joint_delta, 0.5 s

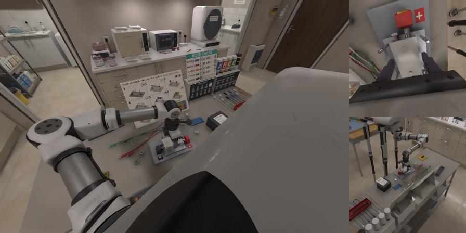R joints -13 99 95 123 86 81 1, 510 -300 61, 0 0 -100, -94 34 0, 72. Torso joints 656. Base. Camera 230 -56 601, 53 -49 -69, -68 -73 0

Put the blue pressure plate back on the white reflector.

R585541441392424548519500 B500500500
